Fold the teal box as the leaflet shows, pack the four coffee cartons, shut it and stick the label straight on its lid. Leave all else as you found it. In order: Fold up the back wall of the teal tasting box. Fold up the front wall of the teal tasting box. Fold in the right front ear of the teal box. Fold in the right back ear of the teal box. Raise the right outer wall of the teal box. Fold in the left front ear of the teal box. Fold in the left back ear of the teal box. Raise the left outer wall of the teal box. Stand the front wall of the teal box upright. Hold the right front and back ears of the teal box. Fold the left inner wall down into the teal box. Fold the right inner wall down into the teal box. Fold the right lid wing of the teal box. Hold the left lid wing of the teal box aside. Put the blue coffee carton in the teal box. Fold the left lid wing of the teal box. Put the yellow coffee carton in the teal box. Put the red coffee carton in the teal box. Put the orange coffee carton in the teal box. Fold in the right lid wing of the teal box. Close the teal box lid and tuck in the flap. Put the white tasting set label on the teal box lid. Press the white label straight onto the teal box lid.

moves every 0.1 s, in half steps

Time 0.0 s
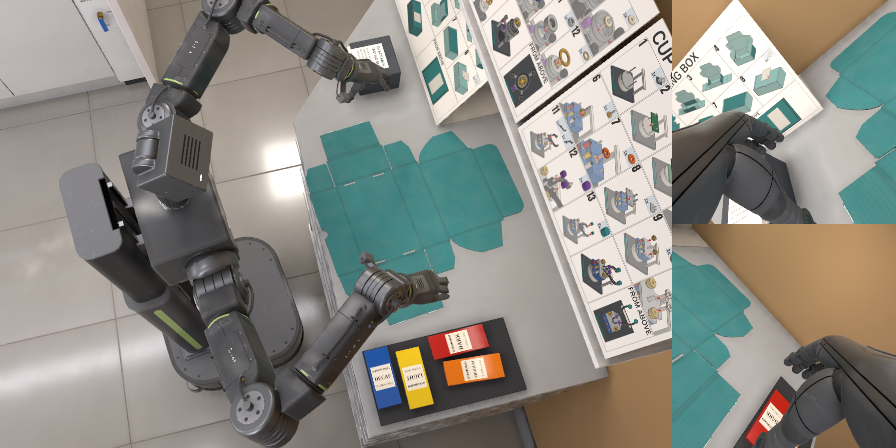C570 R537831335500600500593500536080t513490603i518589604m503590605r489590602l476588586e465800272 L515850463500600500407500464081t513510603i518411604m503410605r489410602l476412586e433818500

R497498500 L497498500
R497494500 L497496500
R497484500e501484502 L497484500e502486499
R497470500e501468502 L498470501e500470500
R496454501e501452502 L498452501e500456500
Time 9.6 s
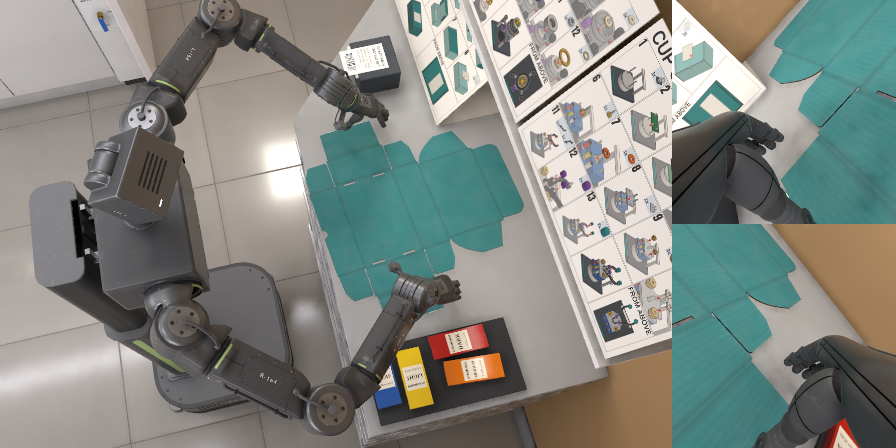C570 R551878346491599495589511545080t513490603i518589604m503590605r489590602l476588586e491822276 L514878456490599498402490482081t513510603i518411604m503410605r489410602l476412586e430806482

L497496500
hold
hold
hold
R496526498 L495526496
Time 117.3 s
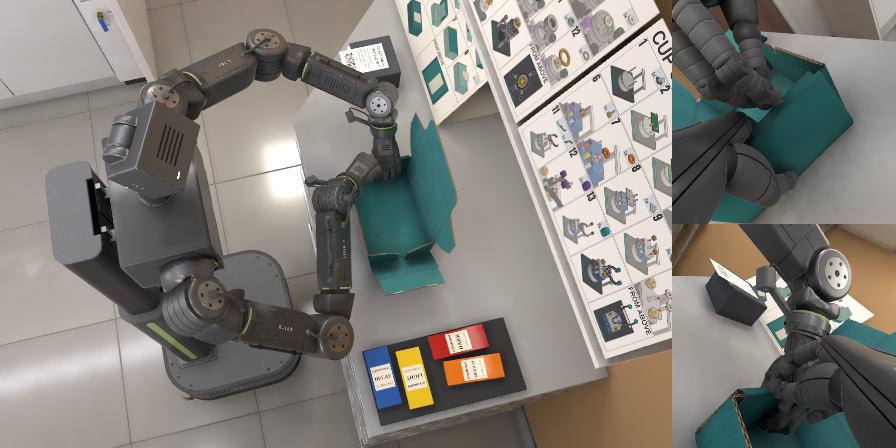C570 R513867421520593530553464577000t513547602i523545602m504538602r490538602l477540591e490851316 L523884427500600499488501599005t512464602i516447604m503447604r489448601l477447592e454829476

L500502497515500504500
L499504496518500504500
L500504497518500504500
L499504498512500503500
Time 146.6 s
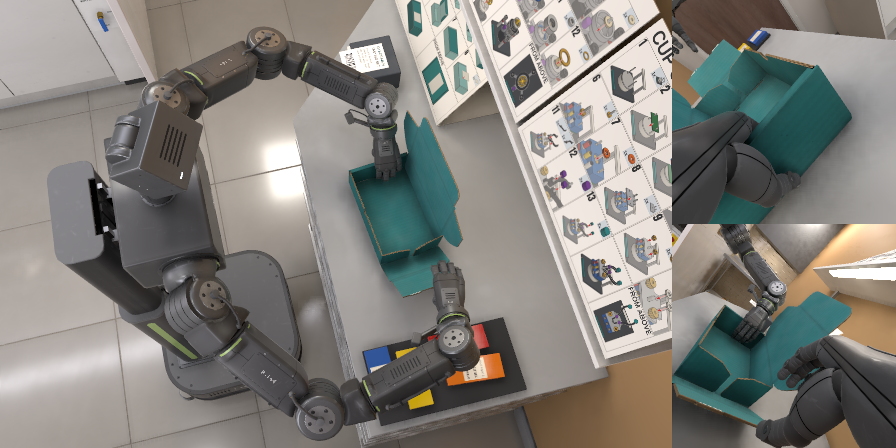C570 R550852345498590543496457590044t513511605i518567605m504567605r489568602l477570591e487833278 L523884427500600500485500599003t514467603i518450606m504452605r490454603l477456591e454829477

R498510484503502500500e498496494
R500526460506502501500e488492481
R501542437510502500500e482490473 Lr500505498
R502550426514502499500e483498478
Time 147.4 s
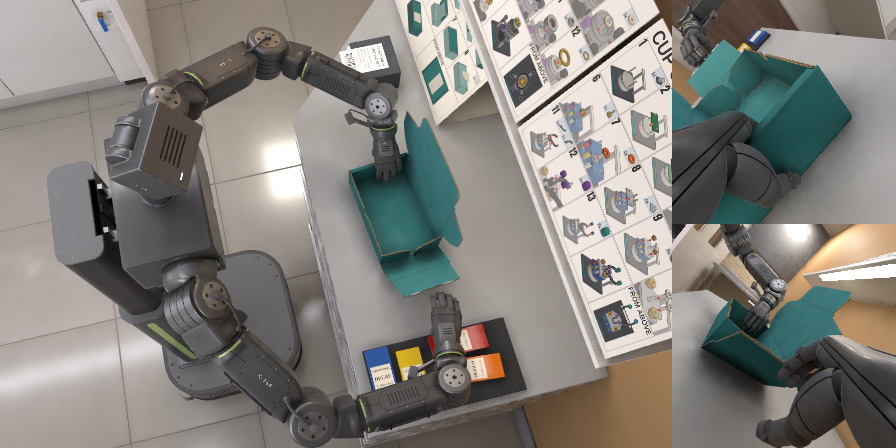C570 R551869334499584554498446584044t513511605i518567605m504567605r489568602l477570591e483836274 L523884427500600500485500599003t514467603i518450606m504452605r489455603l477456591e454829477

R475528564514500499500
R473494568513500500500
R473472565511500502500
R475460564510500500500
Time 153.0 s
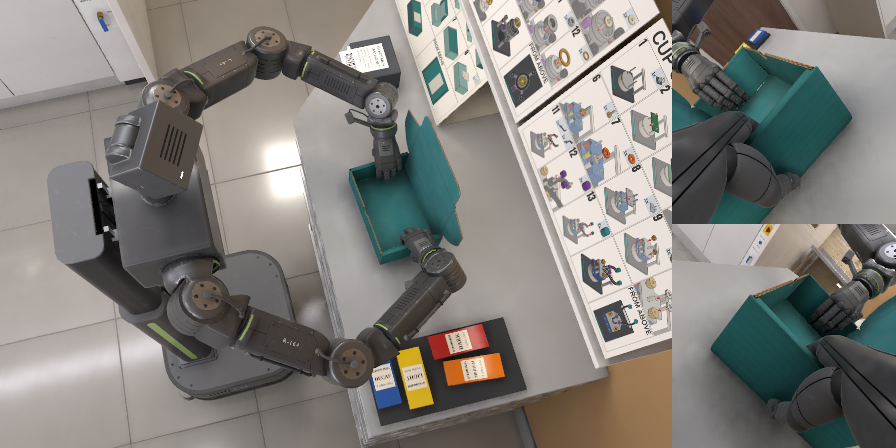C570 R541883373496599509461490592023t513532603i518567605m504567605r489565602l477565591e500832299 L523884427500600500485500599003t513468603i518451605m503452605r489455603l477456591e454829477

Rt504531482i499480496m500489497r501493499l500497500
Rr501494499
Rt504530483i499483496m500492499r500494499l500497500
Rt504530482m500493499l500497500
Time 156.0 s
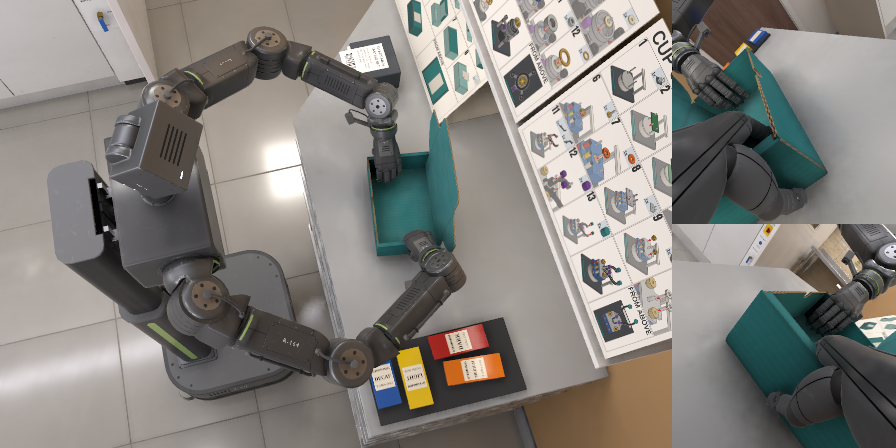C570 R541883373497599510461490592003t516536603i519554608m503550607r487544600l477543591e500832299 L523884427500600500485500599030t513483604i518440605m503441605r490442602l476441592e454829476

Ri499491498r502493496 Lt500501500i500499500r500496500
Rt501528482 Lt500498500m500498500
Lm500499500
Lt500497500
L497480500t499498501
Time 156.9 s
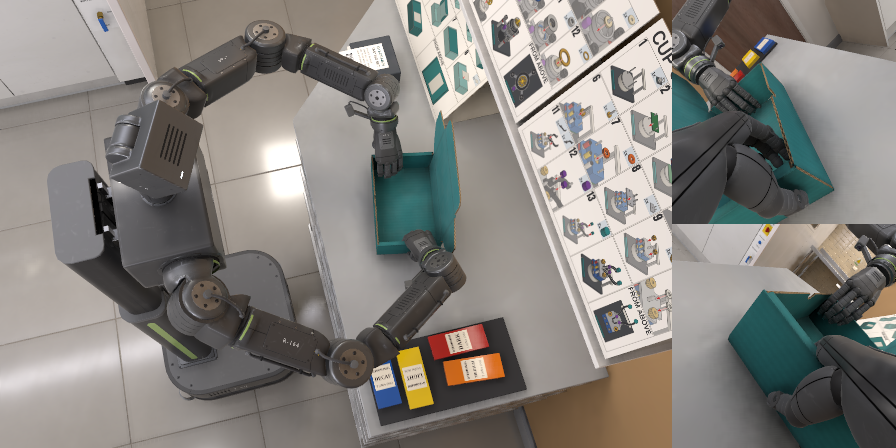C570 R541883373497599510461490592003t516537602i519555608m503550607r487544600l477543590e500832299 L523875427500600500485500599032t512483605i518439605m503438605r490438602l476436592e454824479

L497410492497496500500
L494428485493488498500t500498499e495472514
L491450474489478496500t500499499
L488470467484468495500t500501499
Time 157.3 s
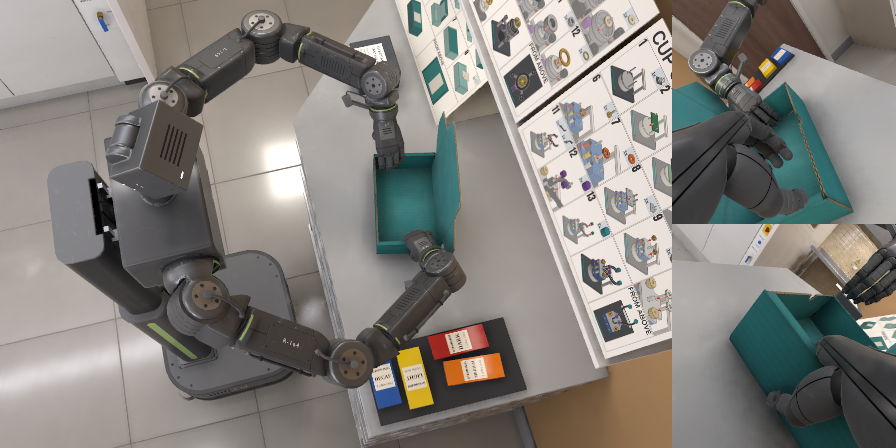C570 R541883373496599510461490592003t516537602i519555608m503550607r487543600l477543590e500832299 L523859424502600497478503598031t512481604i518439605m503438605r490438602l476436592e453819481

L487478462482464493500t500501500
L488480461480464493500
L487482460480464493500
L487482460480464493500
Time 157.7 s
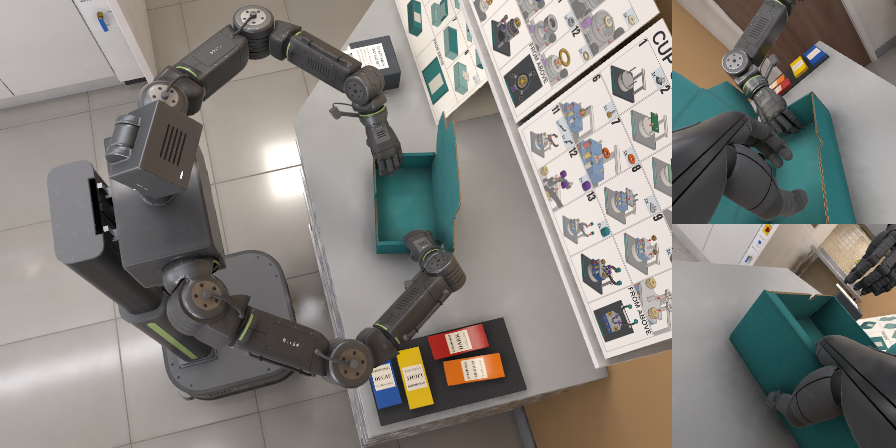C570 R540883373497599510462490592003t516537602i519555608m503550607r487543600l477543590e500832299 L521856418508599487458515590032t512482604i518439605m503438605r490438602l476436592e448820485

L484482459481464492500
L488484467484470492500
hold
L496494491
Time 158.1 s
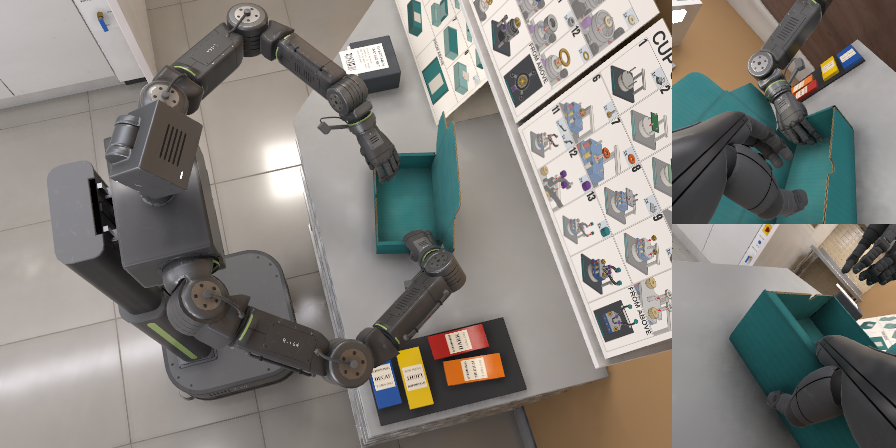C570 R540883373497599510462490592003t516537602i519555608m503550607r487543600l477543590e500832299 L520853411515597480443525579032t512482604i518439605m503438605r490438602l476436592e444821487

L498498497497498500500
hold
hold
hold
hold
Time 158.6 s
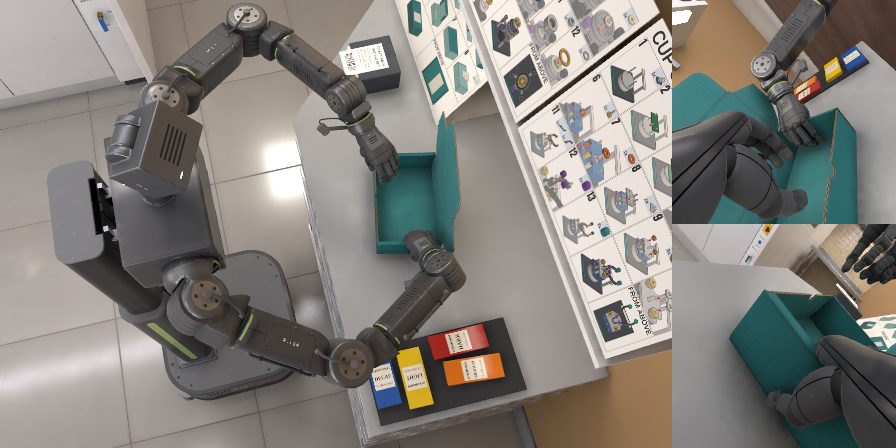C570 R540883373497599510462490592003t516537602i519555608m503550607r487543600l477543590e500832299 L520853411515597479443526578032t512482604i518439605m503438605r490438602l476436592e444821487

hold
L496498501
hold
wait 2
L502502473499488498500t500497500i500503500m500502500r500503500l500503500
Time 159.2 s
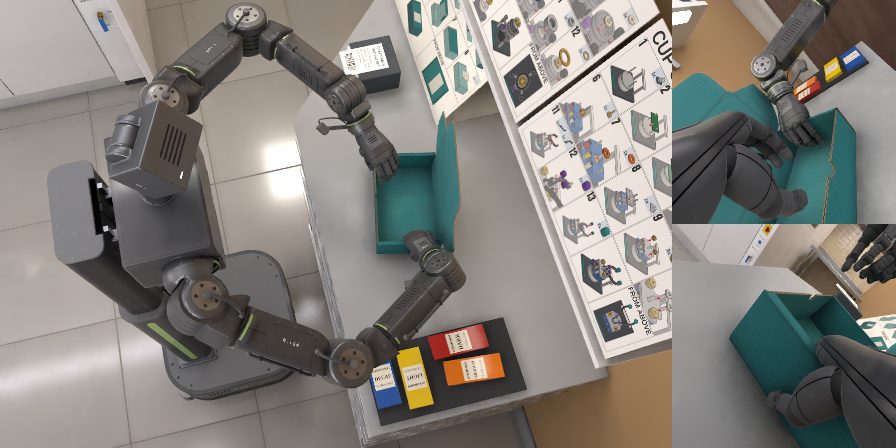C570 R541883373497599510462490592003t516537602i519555608m503550607r487543600l477543590e500832299 L519853411515597479443526578032t512482604i518439605m503438605r490438602l476436592e444821487

L507506445498474497500t500495500i500505500m500505500r500505500l500505500
L510506423496464495500i500505500r500505500l500505500
L509506416495460494500t500496500i500505500m500505500r500505500l501505500
L509504416494460492500t500496500i500505500m500505500r500505500l501505500
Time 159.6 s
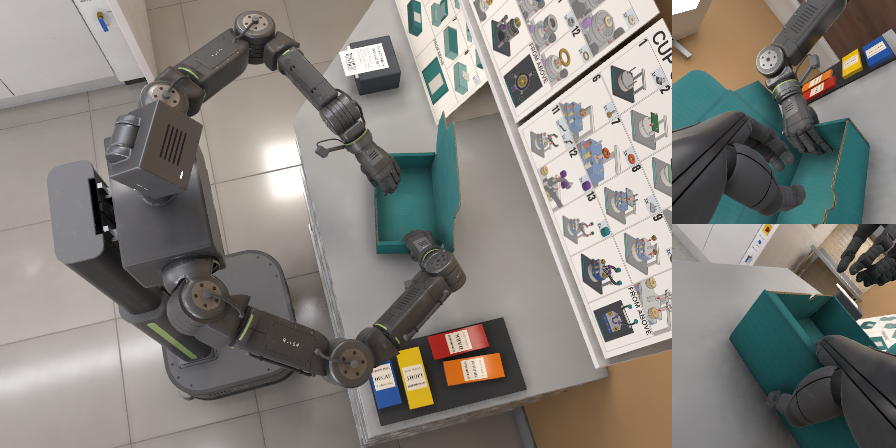C570 R541883373497599510462490592003t516537602i519555608m503550607r487543599l477543590e500832299 L521854401520596481430528566021t512478604i518444605m503443605r490444602l477442592e449824482

L511504417496460491500t500496500i500505500m500505500r500505500l500505500
L511506417496462491500t500496500i500505500m500505500r500505500l500505500e548554427
L512510416495464494500t500496500i500505500m500505500r500505500l500505500e547552420
L515520416496474495500t500496500i500505500m500505500r500506500l500505500e545546419
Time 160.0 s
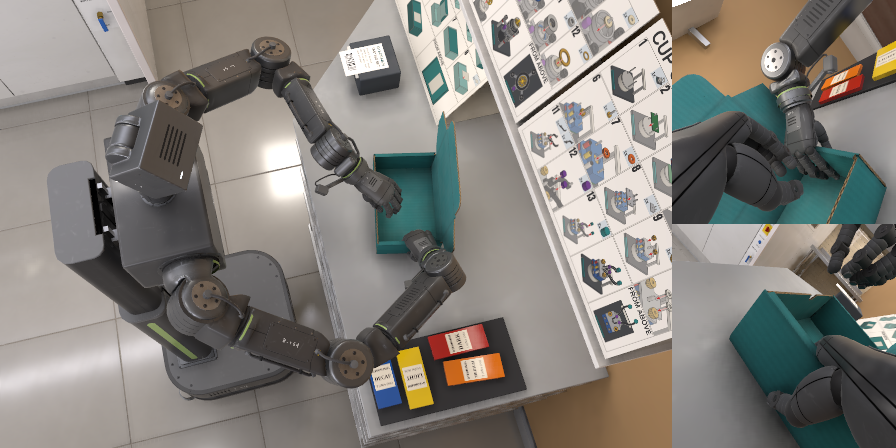C570 R541883373497599510461490592003t516537602i519555608m503550607r487543599l477543590e500832299 L524856387528595484418533548010t512473604i518450605m503449605r489450602l477448592e457833471

L519532421t500496500i500505500m500505500r500506500l500505500
L517542435t500496500i500506500m500505500r500506500l500505500
L512544453t500495500i500505500m500505500l500505500
L505532474t500495500m500504500
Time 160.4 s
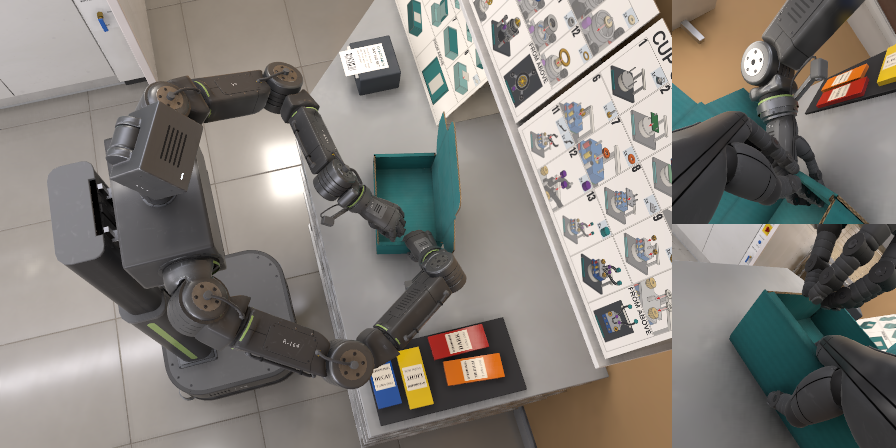C570 R541883373497599510462490592003t516537602i519555608m503550607r487543599l477543590e500832299 L527862375530594485416534542000t512468605i518456606m503456605r489457603l477455592e462840459

Lt500495500
L498504497t501491497i499506498m500503499
Lt502481491i499512495m500506497
Lt501489496i499507498m500503499
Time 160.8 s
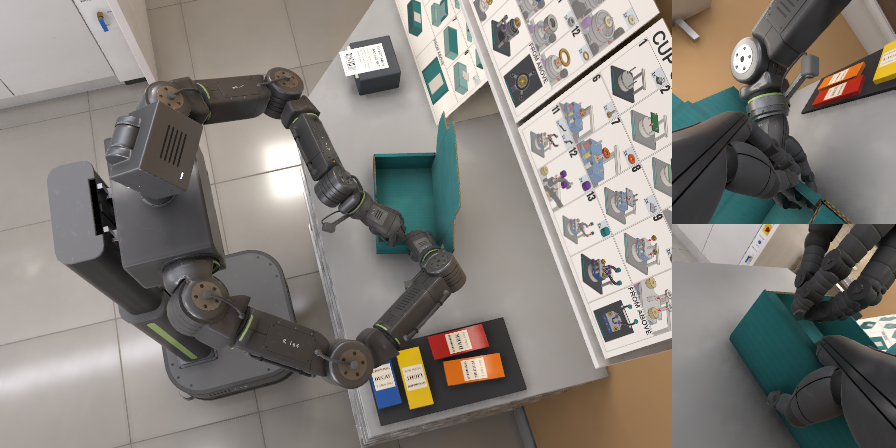C570 R541883373497599510462490592003t516537602i519555608m503550607r487543599l477543590e500832299 L528864373530594485416534542000t512463604i518458606m503459605r489458602l477456592e462841457

Lt501496499i499503499m500501500
Lt501500500i499502499
Lt501498499
Lt501498499i500502499
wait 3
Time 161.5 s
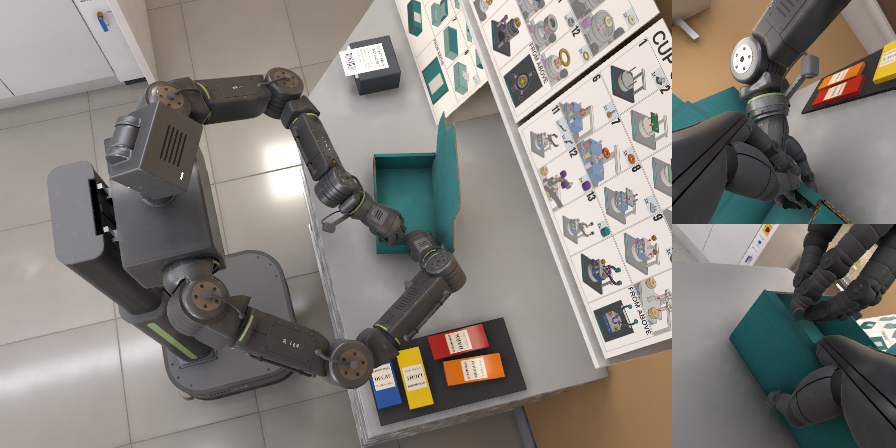C570 R541883373497599510462490592003t516537602i519555608m503550607r487543599l477543590e500832299 L528864373530594485416534543000t512466604i518459605m503459605r489458602l477456592e462841457

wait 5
Lt501496498
hold
hold
R498498501497494500500 L499496506500506500500
R497498502494488499500 L501494512500510500500i501500500
R497498502493484500500
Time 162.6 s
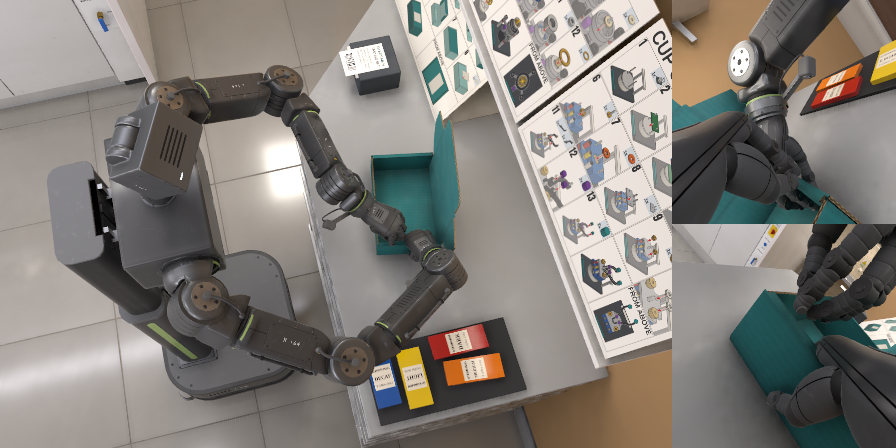C570 R541883373496600508458492590003t516537602i519555608m503550607r487543599l478543590e500831300 L528864374530594484418534546000t512466604i518459605m503459605r489458602l477456592e462840458

R498500504492484499500e513484528 Lt500496499
R497498502492484499500
R497498502492484499500e515478526
R498498501492484499500
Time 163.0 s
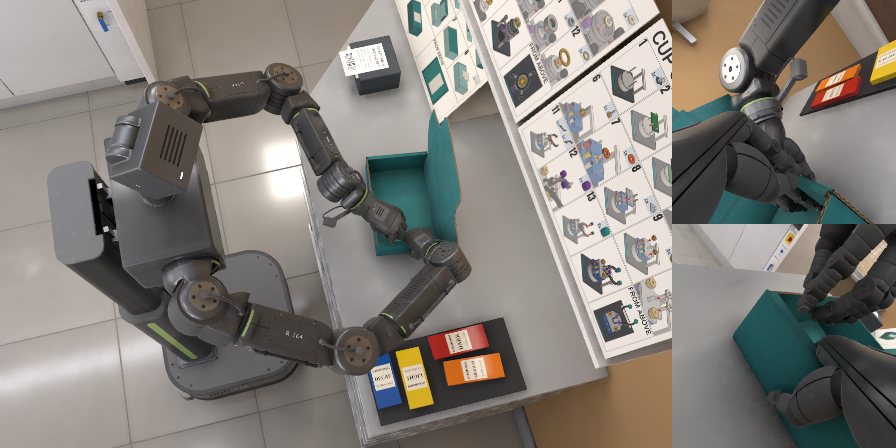C570 R541883373496600502449496586003t517537602i519556608m503550607r487542599l478543590e502829304 L528864374530594484418534546000t511466604i519459605m503459605r489458602l477456592e462840459

R498500501492484499500r503494496e514478529
R498500501493488498500r503493495
Rr503492495
hold
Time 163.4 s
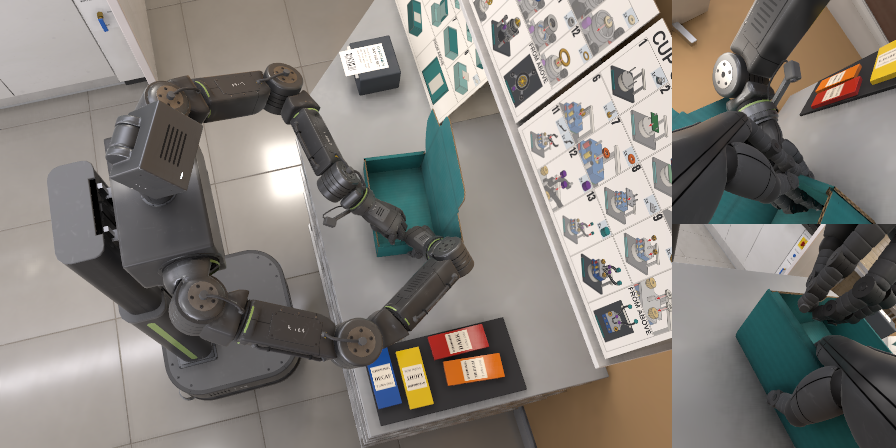C570 R541883373497600500444498583003t517537602i519556608m503549607r487541598l478543590e504826307 L528864374530594484418534546000t511466604i519459605m503459605r489458602l477456592e462840459

hold
L499506506
L502514509
L502520509
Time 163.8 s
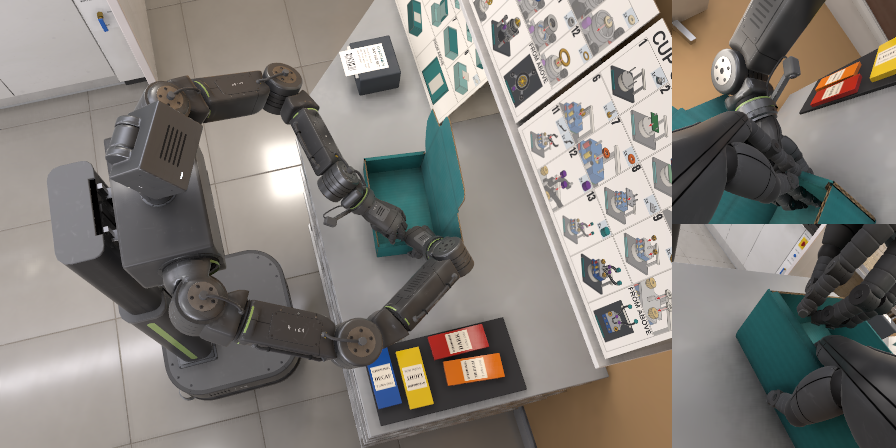C570 R541883373497600499443499582003t517537602i519556608m503549607r487541598l477543590e504826308 L528865375530594484418534546000t511466604i519459605m503459605r489458602l477456592e461840460

L499520506
L497522502
L497522500
L497520500
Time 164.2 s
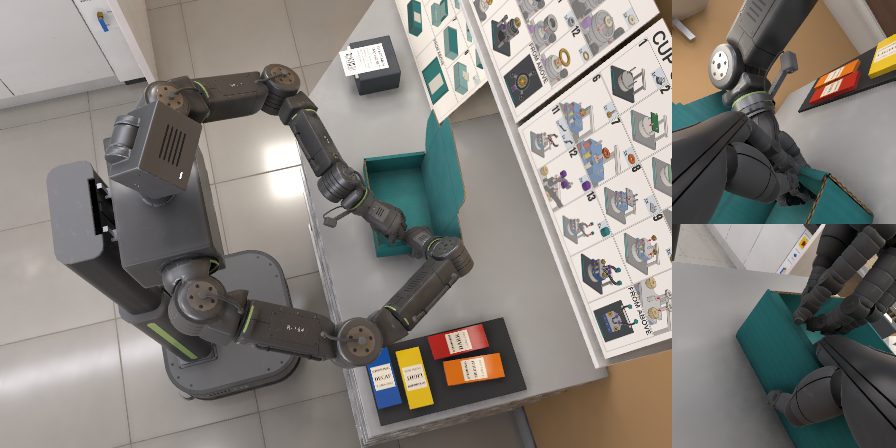C570 R541883373497600499444499583003t517537602i519556608m503549607r487541598l477543590e504826308 L528867376530594483418535546000t512466604i519459605m503459605r489458602l477456592e460841460

hold
L500518500501500502500
Lt501497499
hold
Li499500500
Rt499521488i500492499m500497500r502495497 L500520500
Rt499508497i500497500m500499500r501498499 L500524500
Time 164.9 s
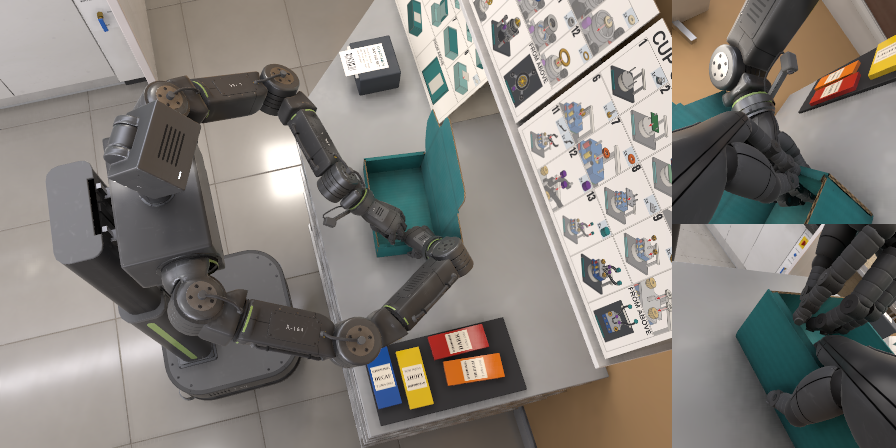C570 R541883373497600499444499583003t517537602i519557608m503549607r487541598l477543590e504826308 L528867375531594483419535546000t512466604i518459605m503459605r489458602l477456592e460842460

R497496500500502500500t500499500i500501500m500501500r500501500 L500528500
R496494501500508500500t500499500m500502500l500502500 L501528502
R497492502500516497500t500499500i500504500m500503500r499502500l500503500e502486479
R498490501500522497500t500499499i500503499m500503499r499503500l500503500e500484473 Lt500496499i500502499
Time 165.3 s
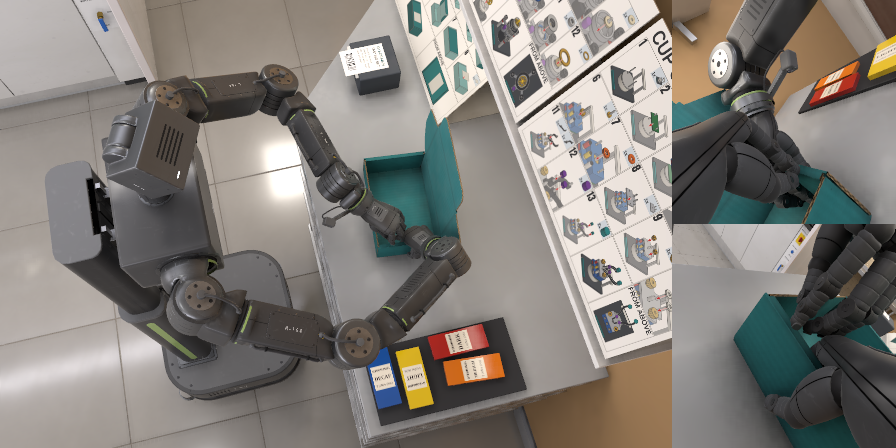C570 R540883374498600499447500585008t517533604i518557608m502551607r487542598l477544590e504826306 L528867375531593482419536546000t512465604i518457606m503459605r489458602l477456592e460842460

R500490500500524497500t499496499i500507498m500505499r499506501l499508501e497486470
R498490501502524499500t497490500i499505497m501505499r501507502l499508501e496492471
R497490502500522497500t496490501i499506496m501503499r501507503l500509501
R497492502500516497500t497494501i500500495r502507502l501507501
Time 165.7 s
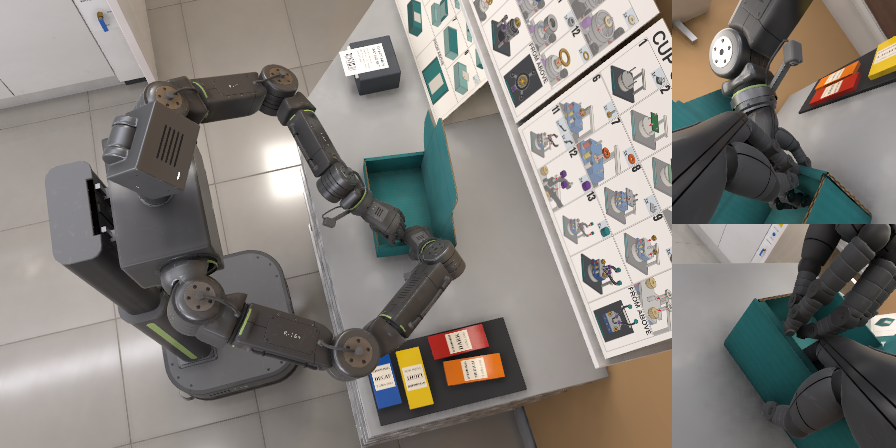C570 R540882374499600500460500592021t515525603i518561606m503556606r487550600l476553591e503824301 L528867375531593482419536546000t512465604i518458605m503459605r490461601l477456592e460842460

Rt498498501i500497497r501505502
Ri500495498m500499500r502504501
Ri500495500
Ri500495500
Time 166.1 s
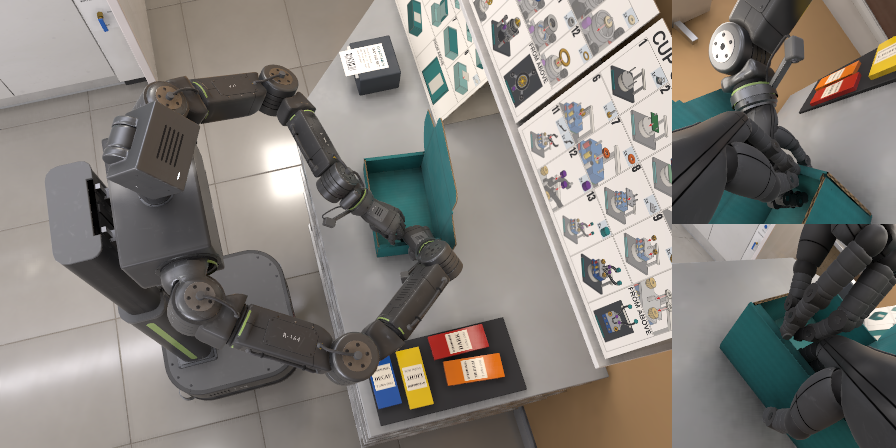C570 R540881374500600500463500593020t513523604i518557602m503555605r489555602l477557592e503823300 L528867375531593482419536546000t512465604i518458605m503459605r490462600l477456592e460842460

Rt500495500i500503501m500505500r500505500l500505500 L501522502t501497499r499495502l500499500
Rt500489500i500512502m500511500r500510500l500511500 L501498502t501505501i501494502m500492501r499492502l498493502
Rt500486500i500518501m500514500r500513500l500513500 L502472503t500519502i501480503m499481502r498477504l498481502e515474504
Rt500490500i500516501r500510500l500510499 L504452512504498505500t500528501i502473501m500474501r497467502l500474500
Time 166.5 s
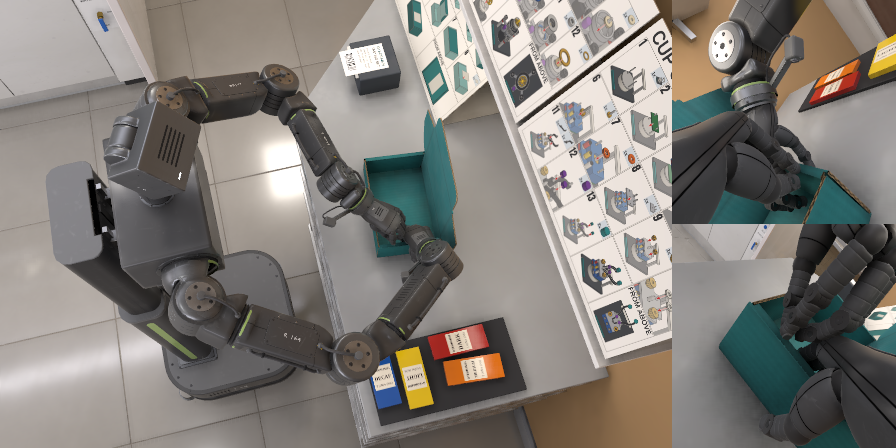C570 R540881374499600500463500593039t513514604i518566604m503565605r489565602l477567592e503823300 L528867376530594483418534546005t512471605i519452607m503453606r490459601l475448594e460841460

R496492501i500511500 L504440529503492508500t500524500i500476500m500471500r499467501l501478498
R491460502i500504500 L509454563508484517500i499484498m501476499r500475499
R493424500i500496501 L512472593510476523500t501505499i498493497m500482498r502488498l502495499
R496398501i500494501 L518488611513470528500i498495498m500494499r501498500l501498500
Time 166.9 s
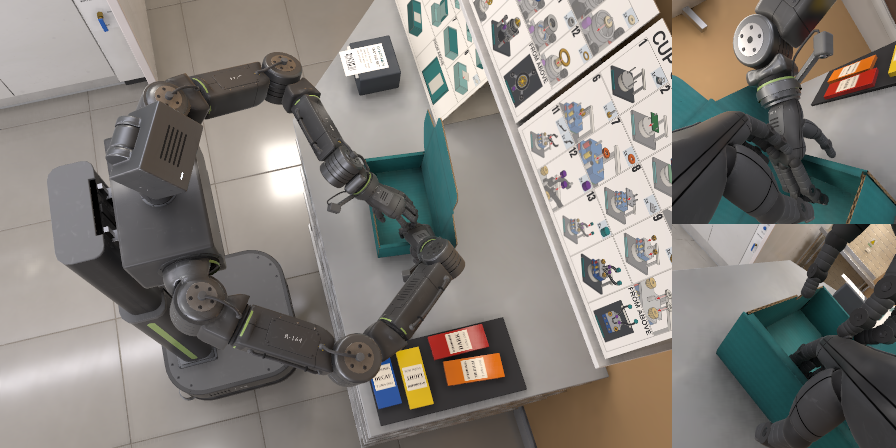C570 R540877374499600499463500593051t513509604i518575605m503570605r489570602l477572591e503821299 L530857385524596488413527540054t512494605i519430606m504424605r489425602l476426592e462834465

R498390501502502499500 L519504613512468529500i498496498m500502500r500502500l501499500
R500420493504516505500i500497500 L516504598509466526500m500505501e495472524
R499454486504530509500 L511512582507462522500i500499500e499478516
R500476480505540514500e489488466 L509516568506460521500e503476510
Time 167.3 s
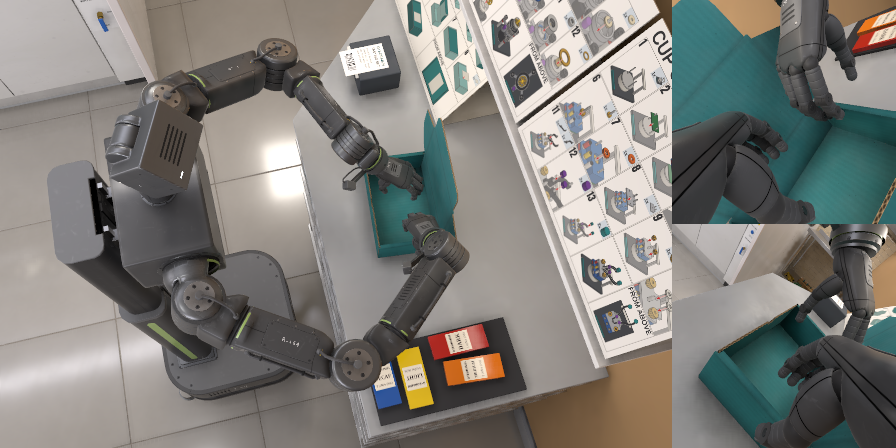C570 R540861373497600501471498596049t513509604i518570605m503570605r489570602l477572591e503815294 L533859403510599497403511522055t513494605i517426605m504426605r489426602l477425592e460829470

R500482480505542516500 L509522563506462518500e506472508
R500484480505542516500 L508538551504470515500e506470508
R500486480505542516500 L508556537503478510500e502488503
R500486480506544515500 L507576522e499510496
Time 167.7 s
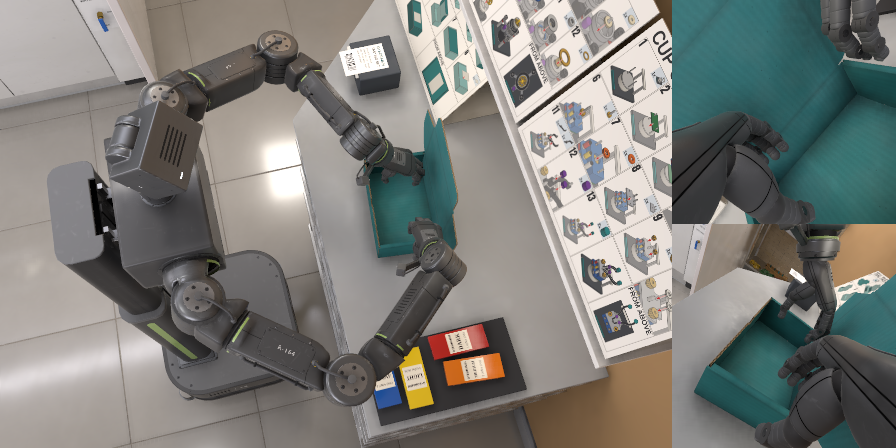C570 R540859370489599506497494600049t513509604i518570605m503570605r489570602l477572591e500813287 L534865412501600500400501503055t513494605i518427605m504427605r489426602l477425592e461825471

R500484480506544515500 L504588509e496530488
R499484478506544515500 L501584502e495534486
R499484478506544515500 L500568500
R500486477508542514500 L498556501
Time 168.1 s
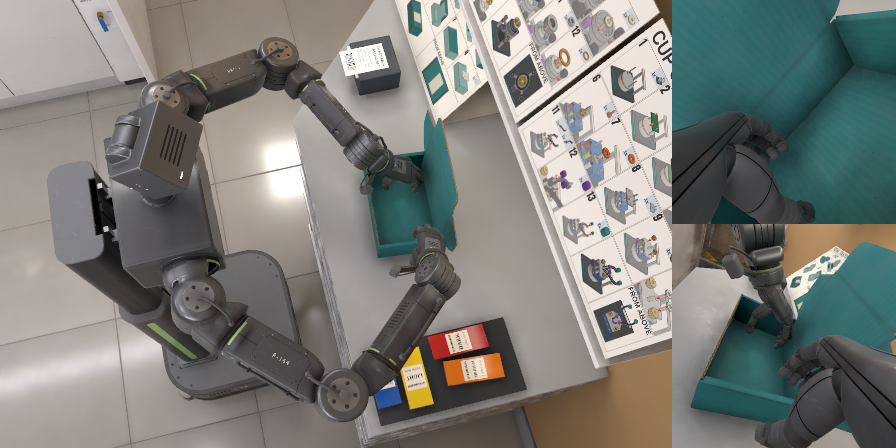C570 R540856366482597513524491597049t513509604i518570605m503570605r489570602l477572591e497812281 L535880413499600500400499501055t513494605i518427605m504427605r489427602l477425592e460830469

R503488478510542513500 L498546501
R506492478514540512500 L497530500
R508496477518540511500
R510500477522540509500
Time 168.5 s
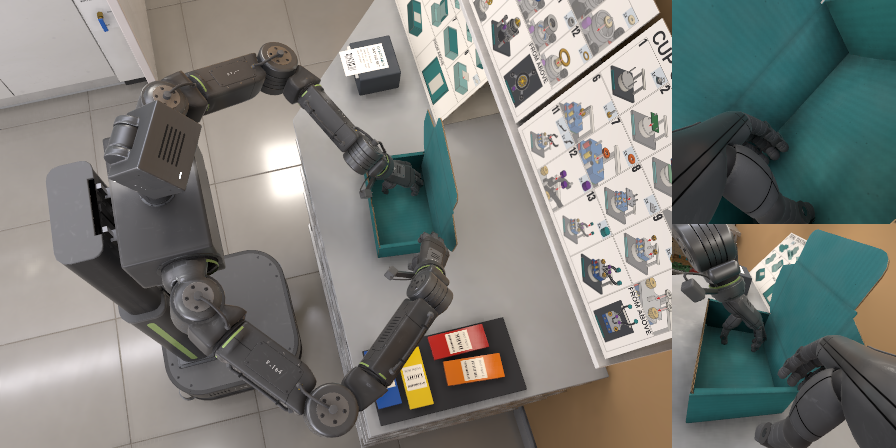C570 R541854362480594526548487587049t513509604i518570605m503570605r489570602l477572591e492812274 L535884413500600500400500501055t513494604i518427605m503427605r489427602l477425592e460832468

R512500476520542507500 Li500501500
R512500476522542506500 Lm500500501
R510498477522540506500
R510500477523540508500
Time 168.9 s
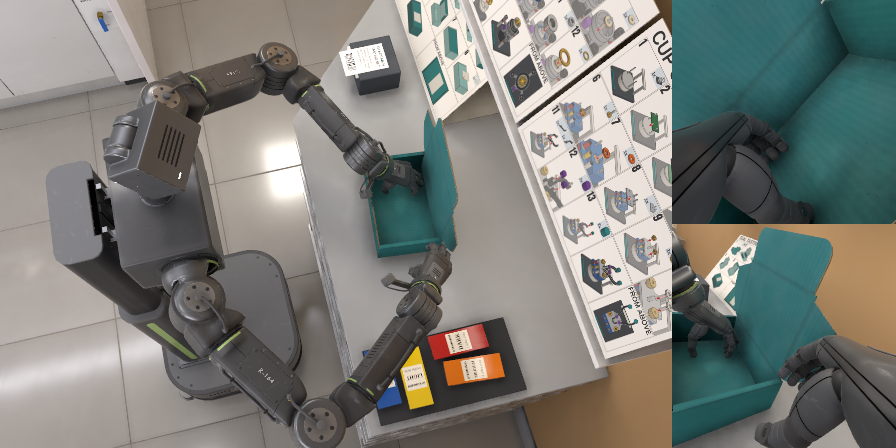C570 R543854359484590540566480572049t513509604i518570605m503570605r489570602l477572591e487812268 L535884413500600500400500501055t512494604i517427605m503427605r489427602l477425592e460832468

R509498478522540509500
R509500478522540509500 Li500501501
R509500478520540507500
R510500477522540506500
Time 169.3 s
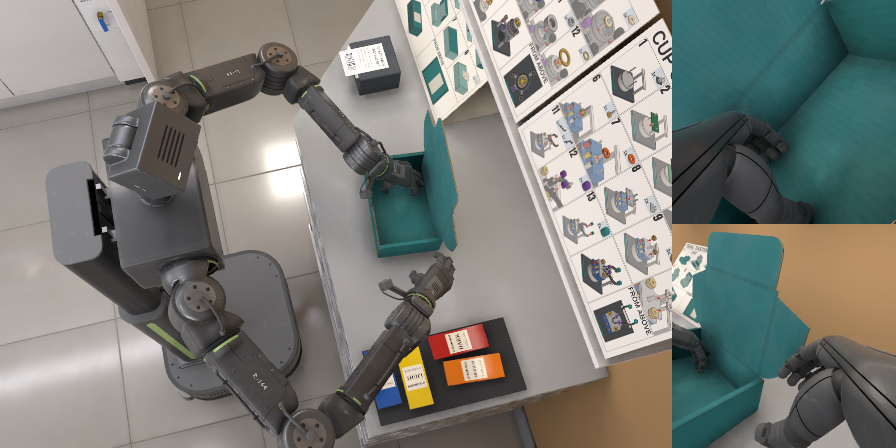C570 R545854355491583555583475551048t513509604i518570605m503570605r489570602l477572591e482812263 L535884413500600500400500501054t512494604i517427605m503428605r489427602l477425592e460832468

R508498481522538506500 Lm501499501
R506498488515526504500
R502498496e494500495
Re500498500 Lt501500501
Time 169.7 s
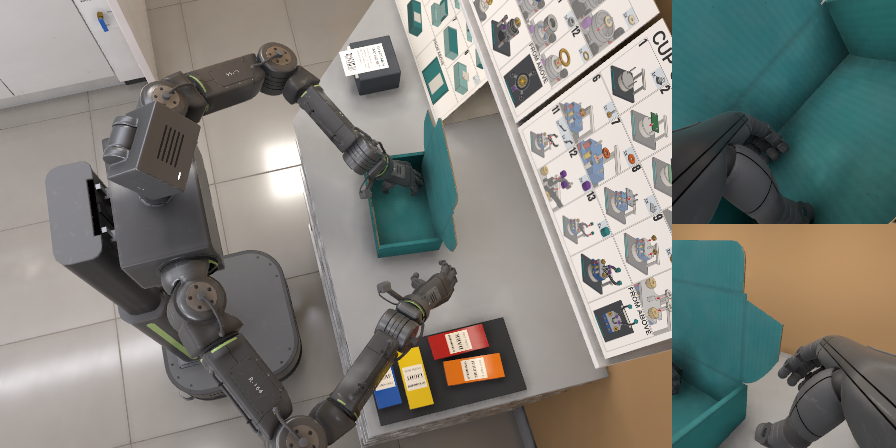C570 R547854352501576565591473530049t513509604i518570605m503570605r489570602l477572591e479812261 L535884413501600500400501501054t512494604i517427606m503428605r489427602l477425592e459832468

R500498500501502502500 Lm501498501
R498500501
hold
L496514501t501498500m501500500
